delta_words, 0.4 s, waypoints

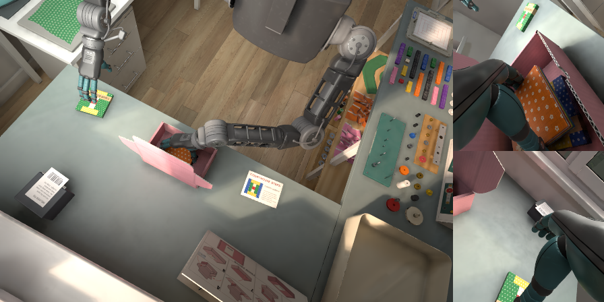R -330 858 542, -3 100 -6, -24 -7 -97, 96, tips 15 -22 117, 21 116 118, 4 116 119, -12 117 116. L -54 973 339, -15 94 -32, 93 3 -36, 96, tips 14 15 122, 20 -109 122, 4 -107 125, -12 -104 122. Base. Camera 1814, 12 93 34, 99 -13 0

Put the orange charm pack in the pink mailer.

R right 1 down 1 near 1 tipaway 0i500500500m500500500r500500500 L left 2 down 34 near 2 cw 1 close 3t499480505i500511503m499508501r500502501 B500500500
